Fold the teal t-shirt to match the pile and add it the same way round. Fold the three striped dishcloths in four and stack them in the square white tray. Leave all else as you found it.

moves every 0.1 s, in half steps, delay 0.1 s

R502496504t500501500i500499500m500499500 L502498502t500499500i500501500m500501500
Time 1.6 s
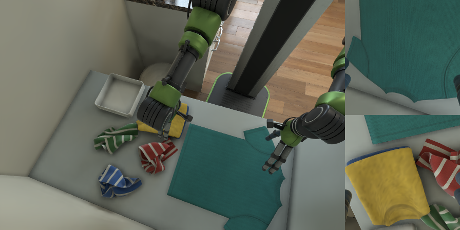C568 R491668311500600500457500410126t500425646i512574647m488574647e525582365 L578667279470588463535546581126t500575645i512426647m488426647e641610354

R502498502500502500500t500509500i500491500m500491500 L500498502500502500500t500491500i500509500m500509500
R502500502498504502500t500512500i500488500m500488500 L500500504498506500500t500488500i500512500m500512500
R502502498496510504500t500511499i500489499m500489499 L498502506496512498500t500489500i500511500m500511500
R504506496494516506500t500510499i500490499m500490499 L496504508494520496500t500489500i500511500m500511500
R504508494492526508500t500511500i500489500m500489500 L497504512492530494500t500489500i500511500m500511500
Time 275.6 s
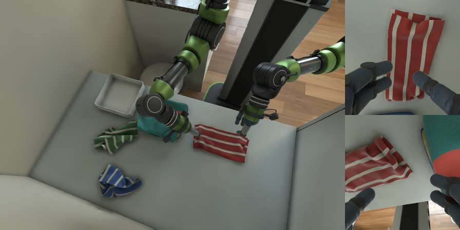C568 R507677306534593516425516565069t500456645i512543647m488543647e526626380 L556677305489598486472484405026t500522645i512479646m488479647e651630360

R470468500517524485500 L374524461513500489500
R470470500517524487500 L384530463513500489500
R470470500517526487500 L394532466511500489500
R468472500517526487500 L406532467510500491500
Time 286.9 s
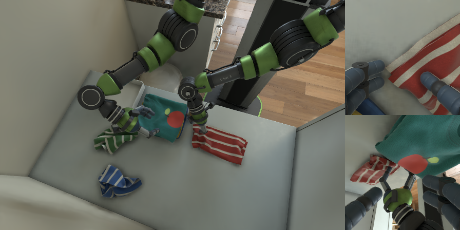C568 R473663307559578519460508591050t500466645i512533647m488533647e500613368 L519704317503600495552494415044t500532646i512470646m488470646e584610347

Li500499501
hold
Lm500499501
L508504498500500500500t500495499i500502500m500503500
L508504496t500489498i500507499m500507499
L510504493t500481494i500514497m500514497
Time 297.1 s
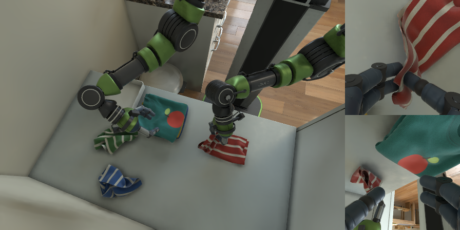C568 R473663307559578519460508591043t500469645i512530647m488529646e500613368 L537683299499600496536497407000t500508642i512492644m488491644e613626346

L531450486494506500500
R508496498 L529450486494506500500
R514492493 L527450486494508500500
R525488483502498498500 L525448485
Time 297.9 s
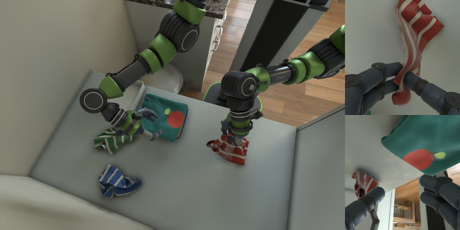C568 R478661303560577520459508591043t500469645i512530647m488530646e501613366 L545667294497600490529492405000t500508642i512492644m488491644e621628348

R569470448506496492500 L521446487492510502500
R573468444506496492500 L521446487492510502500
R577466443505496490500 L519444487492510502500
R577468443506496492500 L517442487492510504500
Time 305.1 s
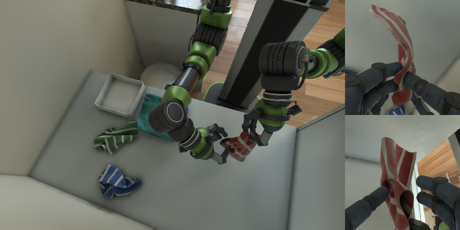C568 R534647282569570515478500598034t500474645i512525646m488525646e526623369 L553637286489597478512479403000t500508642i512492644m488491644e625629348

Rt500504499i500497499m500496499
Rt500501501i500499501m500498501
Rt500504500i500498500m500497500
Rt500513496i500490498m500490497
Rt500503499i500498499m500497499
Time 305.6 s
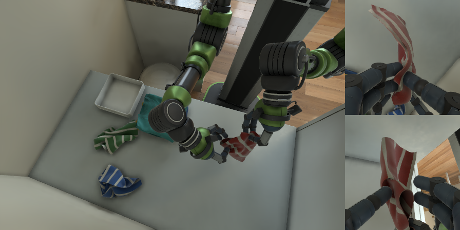C568 R534647282569570515478500598024t500480645i512522646m488521646e526623369 L553637286489597478512479403000t500508642i512492644m488491644e625629348

Rt500508497i500493498m500493498
Rt500497502i500502501m500502501
Rt500506498i500495499m500495499
Rt500513495i500489497m500490497
Rt500518492i500485495m500485495
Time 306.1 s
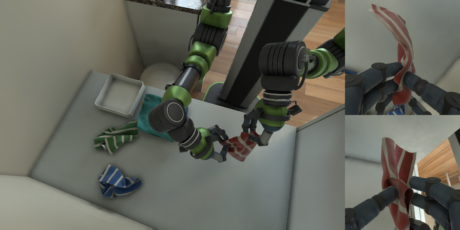C568 R534647282569570515478500598009t500488642i512515645m488514645e526623369 L553637286489597478512479403000t500508642i512492644m488491644e625629348

Rt500518491i500484494m500485494
Rt500514493i500487495m500486495
Rt500515492i500486495m500485494
Rt500516491i500486494
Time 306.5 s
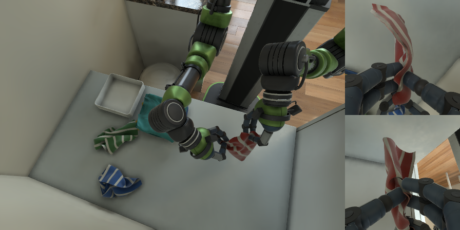C568 R534647282569570515478500598000t500496640i512507643m488507643e526623369 L553637286489597478512479403000t500508642i512492644m488491644e625629348

Rt500517491i500485494m500484493
Ri500485493
Rm500484492
Rt500518489m500483491
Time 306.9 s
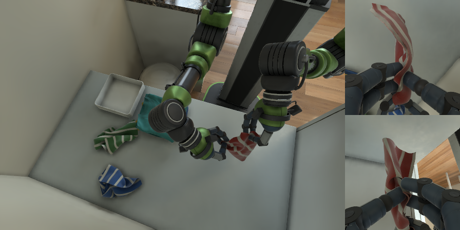C568 R534647282569570515478500598000t500496641i512507644m488507644e526623369 L553637286489597478512479403000t500508642i512492644m488491644e625629348

Ri500484492
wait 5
R500500502
hold
hold
hold
R502496508498500504500 L502500506502502502500
R503494516496500508500 L505502512502506502500
R504492530495498516500 L507506522504508504500
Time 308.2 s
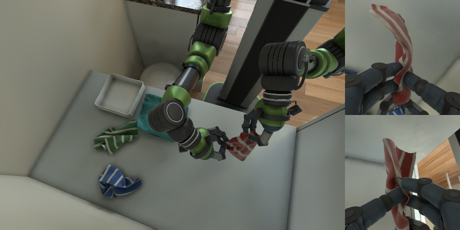C568 R534647282569570515478500598000t500496641i512506644m488507644e526623369 L553637286488597478512479403000t500508642i512492644m488491644e625629348

R504490540493498520500 L508508532506512506500
R505488548491498525500 L508508538508514506500
R505488552492498527500 L510510541508516506500
R505488554492498527500 L510510541508516506500
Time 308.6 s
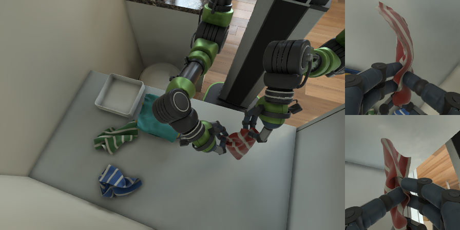C568 R534646287562577513477502597000t500496641i512506644m488507644e529625374 L553639290485597482507482402000t500508642i512492644m488491644e629629350

R505488552492498527500 L510512541508516508500
R505488552490498527500 L510512541508514508500
R503488552490498527500 L510512541508514508500
R503488554492498529500 L510512541508514508500
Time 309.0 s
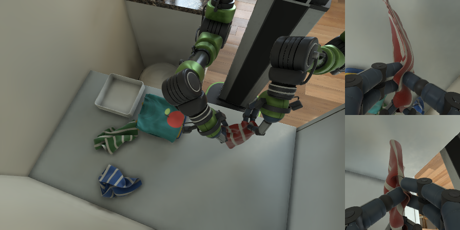C568 R534645295550586509476503597000t500496641i512506644m488507644e533628382 L555640296481597487499487401000t500508642i512492644m488491644e634630353

R503488554492498529500 L508512542508516508500
R505488554492498529500 L508512542508516508500
R505490552492498527500 L508512540510516505500
R505492544493498522500 L508510534508512506500
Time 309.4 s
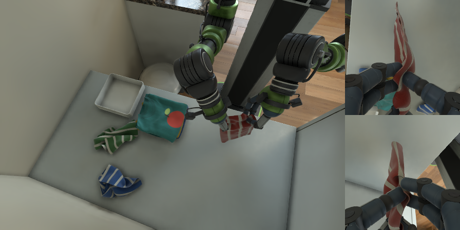C568 R534643303537593505475505597000t500496641i512506644m488507644e537629390 L556642303476597493492491401000t500508642i512492644m488491644e640631355

R504492534495498516500 L507506526506510504500
R501494520497498510500 L505504516
hold
hold
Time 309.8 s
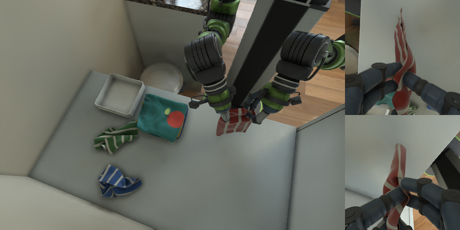C568 R534642309527596502473505596000t500496641i512506644m488507644e539630396 L557644307474596498486495401000t500508642i512492644m488491644e644631357

hold
hold
hold
hold
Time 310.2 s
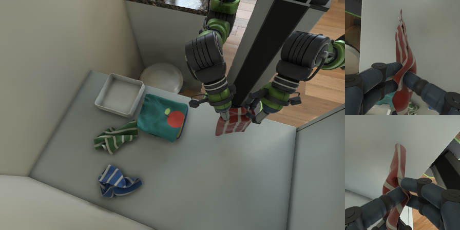C568 R534642309526597502473505596000t500496641i512506644m488507644e540630396 L557644307474596499485495401000t500508642i512492644m488491644e644631357

hold
hold
hold
hold
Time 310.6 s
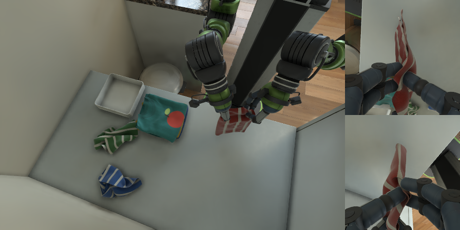C568 R534642309526597502473505596000t500496641i512506644m488507644e540630396 L557644308474596499485495401000t500508642i512492644m488491644e644631357

hold
hold
hold
hold
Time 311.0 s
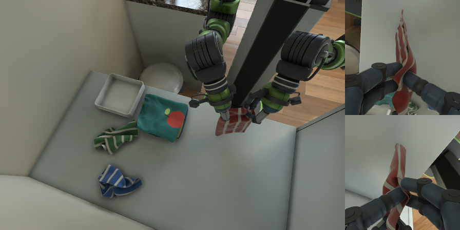C568 R534642309526597502473505596000t500496641i512506644m488507644e540630396 L557644308474596499485495401000t500508642i512492644m488491644e644631357

hold
R502504504 L502502504
R502508506 L502506506502500500500
R503518510502502500500 L503516510
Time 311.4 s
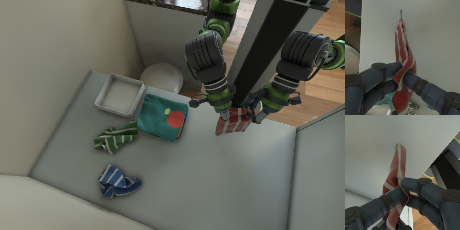C568 R534642309526597502473505596000t500496641i512506644m488507644e540630396 L557644308474596499485495401000t500508642i512492644m488491644e644631357

R501526512504502502500 L501526512504500500500
R501538512506502502500 L501536512506500500500
R501544510506502504500 L500540508508500500500
R500548504508504502500 L502542500508500500500
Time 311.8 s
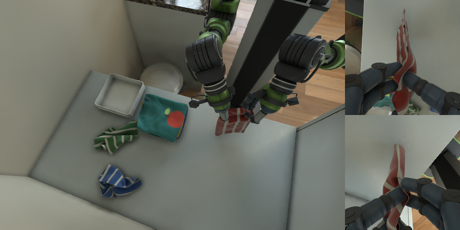C568 R534646310526597504474503596000t500496641i512506644m488507644e540630399 L557647309474596501485497401000t500508642i512492644m488491644e645630358

R500546496506504502500 L502542492508500500500
R499544486506504502500 L501540478508500500500
R500540474506506502500 L500538468
R500538460506506502500 L499536456506500500500
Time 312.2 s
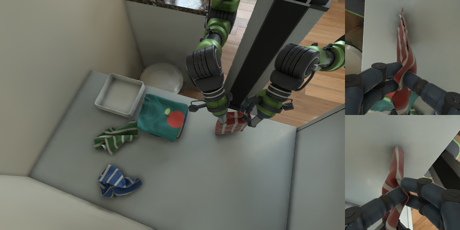C568 R534653310525597507475499597000t500496641i512506644m488507644e541630400 L557654308474596505485501401000t500508642i512492644m488491644e646630358

R497534452506506502500 L499534450
R497534444504506502500 L499532444506500500500
R497532444504506502500 L499532444
R499534444504506502500 L499532446504500498500
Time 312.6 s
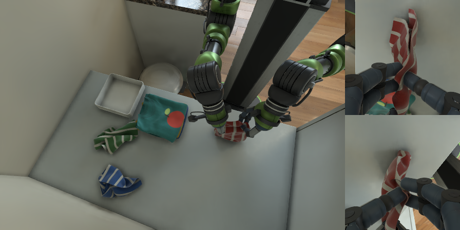C568 R534659303525596510478496598000t500496641i512506644m488507644e539630394 L556660301475596508485505401000t500508642i512492644m488491644e643631357

R497534448504506502500 L499534450504498498500
R499534450502506502500 L497534452
R497534452502506502500 L499534454502498500500
R497534454500506502500 L497534456
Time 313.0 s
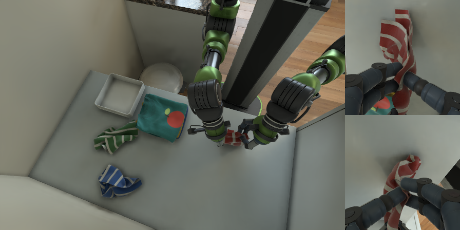C568 R533665295524596512481493598000t500496641i512506644m488507644e538629387 L556665293476596511486508401000t500508642i512492644m488491644e639630354

R497536456500506500500 L499536456
R499536456500506500500 L499534456500498500500
R499536456500506500500 L499534456
R497534454500506502500 L499534456
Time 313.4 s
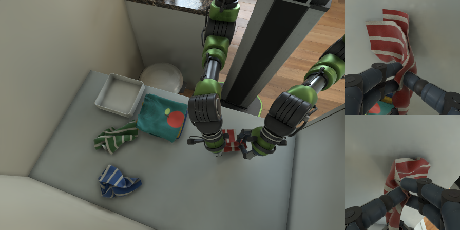C568 R533670287524596512484492598000t500496640i512506644m488507644e537628381 L555671285475596511486508401000t500508642i512492644m488491644e636630352

R497534454502506502500 L497534456500498500500
R497534454502506502500 L497536456502498500500
R497536456500506500500 L499536456
R499536456500506500500 L499534456
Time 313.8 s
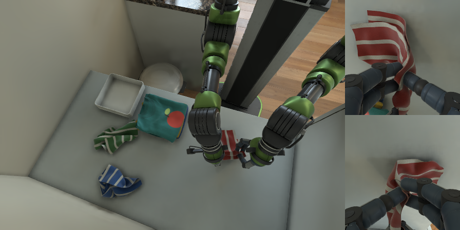C568 R532676280524596512488491599000t500496640i512506644m488507644e536626375 L555676278476596512487509401000t500508642i512492644m488491644e633630348

R497536456500506500500 L499534456500498500500
R497534456500506500500 L500532458
R498532458500506500500 L500532460500498500500
R498528462 L498528464
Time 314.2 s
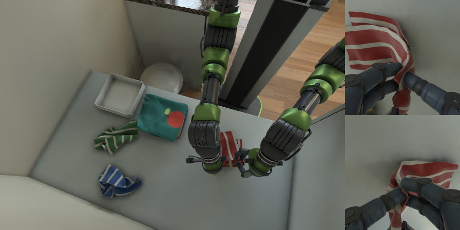C568 R532682273525596512491490599000t500496640i512506644m488507644e534623368 L554682271476596513488510401000t500508642i512492644m488491644e630629344

R498524468500504502500 L498524468
R499518476 L499518478500498500500
R501512486 L501512486
R502506494500502500500 L502506492
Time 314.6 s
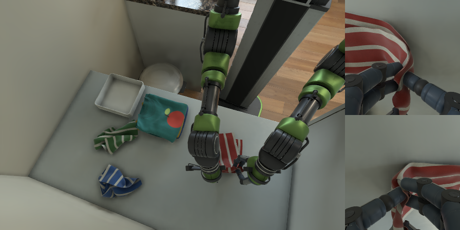C568 R531686267525596512493490599000t500496640i512506644m488507644e534621362 L554686266475596513489510401000t500508642i512492644m488491644e628628341

hold
hold
hold
R500498500
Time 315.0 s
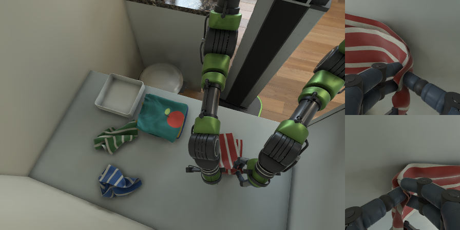C568 R531687266525596512494489599000t500496640i512506644m488507644e534620361 L554687265475596513489510401000t500508642i512492644m488491644e627628340

hold
hold
L498500504
hold
hold
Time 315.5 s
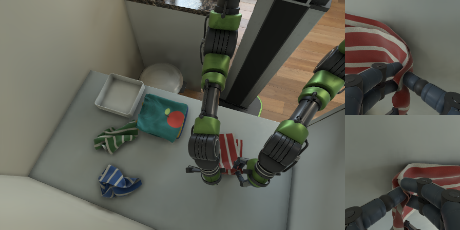C568 R531687266525596512494489599000t500496640i512506644m488507644e533620361 L554687265475596513489510401000t500508642i512492644m488491644e627628340

L500498502
hold
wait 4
R501498510496500500500 L503498510498502500500
R501498520492502500500 L503498518494502502500
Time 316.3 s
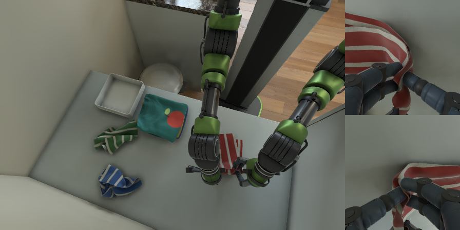C568 R531687266525596512494489599000t500496640i512506644m488507644e533620361 L554687265475596513489510401000t500508642i512492644m488491644e627628340

R502500536484502499500 L504500534486502503500
R505500550478504499500 L503500548480504503500
R505502560474504500500 L501500558474504504500
R504502564472504500500 L502502562472506504500
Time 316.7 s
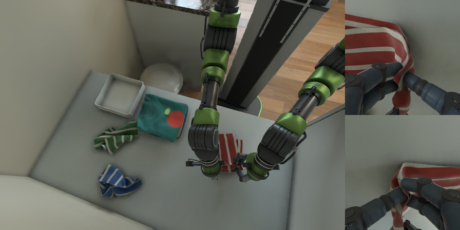C568 R532687271525597504495498600000t500496640i512506644m488507644e535624369 L554688269474596506488503401000t500508642i512492644m488491644e630629344

R504504564472506498500 L502504562472506504500
R504508562472506500500 L502508562472506506500
R503512558470508500500 L499514560472504506500
R503516556470508500500 L499520560470504506500
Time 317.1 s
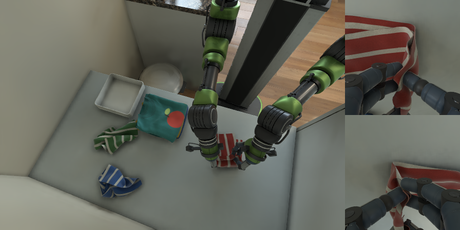C568 R532688280526596488498513599000t500496640i512506644m488507644e538629385 L554688278473596493485488402000t500508642i512492644m488491644e638630353

R503520556470508500500 L499524558470504506500
R503522554472508500500 L501530558470504504500
R505524550472510500500 L501534554472504506500
R505526546472512502500 L501534550472504506500
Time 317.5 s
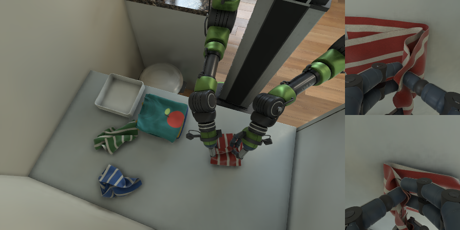C568 R533691288525593472502528596000t500496640i512506644m488507644e541631401 L554692287470593478484473405000t500508642i512492644m488491644e646630359

R506528542472512502500 L501538546472504506500
R506528538474512502500m500483492 L503538544472504506500
R506526530478510501500 L502532536478504505500
R503520522484508501500 L502524526482504505500
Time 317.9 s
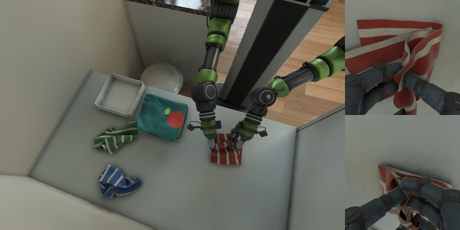C568 R533695293522588458507542591000t500496640i512506644m488507644e544630412 L554698293467588465483459411000t500508642i512492644m488491644e651630360

R501512514 L501514516
R500506508494502500500
hold
hold
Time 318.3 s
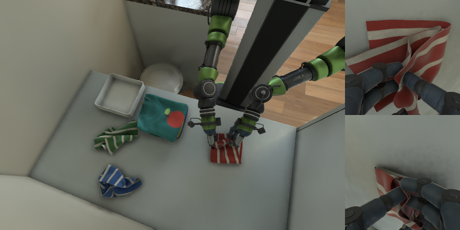C568 R534697295521585452509547588000t500496641i512506644m488507644e545630416 L554700296465585461483453413000t500508642i512492644m488491644e652630360

hold
hold
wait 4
L500506502
L502514502
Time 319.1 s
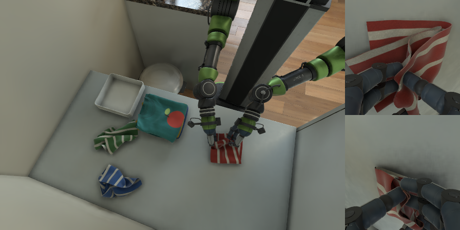C568 R534697295521585452509547588000t500496641i512506644m488507644e545630416 L554700296465585461483453413000t500508642i512492644m488491644e652630360

L502518502
L502518502
L502512500
L504508500
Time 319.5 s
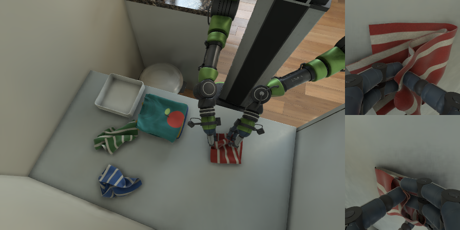C568 R534697295521585452509547588000t500496641i512506644m488507644e545630416 L554703296465585461483453413000t500508642i512492644m488491644e652630360

R504500502 L508502498
R508500500 L512500497
R510502499 L516500495
R512502497 L518500495
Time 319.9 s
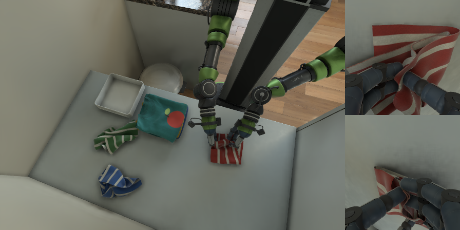C568 R534698295521585452509547588000t500496641i512506644m488507644e545630416 L555704295465585461483453413000t500508642i512492644m488491644e652630360

R512502497 L520500495
R512502497 L520500493
R512502497 L520500493
R512502497 L520500493
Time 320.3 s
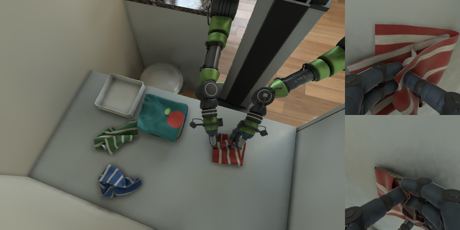C568 R536698295521585452509547588000t500496640i512506644m488507644e545630416 L558704294465585461483453413000t500508642i512492644m488491644e653630361

R512502497 L520500495
R512502497 L520500495
hold
hold
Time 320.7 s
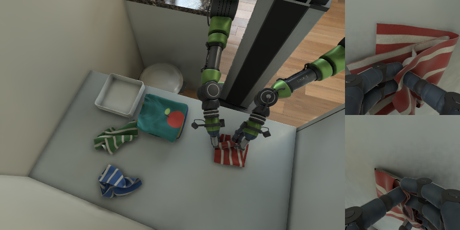C568 R538699294521585452509547588000t500496640i512506644m488507644e545630415 L561704293465585461483453413000t500508642i512492644m488491644e655629362

L504500500
hold
hold
hold
hold
L502500502
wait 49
R498496502 L502496502
R500494500502500500500 L502492500502500498500
